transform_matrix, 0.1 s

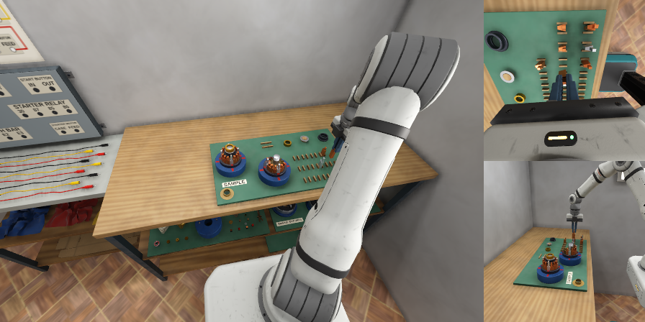R 498 -332 123, 1 0 -100, -100 -9 -1, 6. Base. Camera 1 136 680, 66 -11 -74, -17 -99 0
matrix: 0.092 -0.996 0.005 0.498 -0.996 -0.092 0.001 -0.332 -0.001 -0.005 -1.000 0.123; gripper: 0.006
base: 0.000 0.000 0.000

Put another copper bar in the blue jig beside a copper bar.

matrix: 0.363 -0.932 -0.004 0.494 -0.932 -0.363 0.003 -0.288 -0.004 0.003 -1.000 0.147; gripper: 0.001
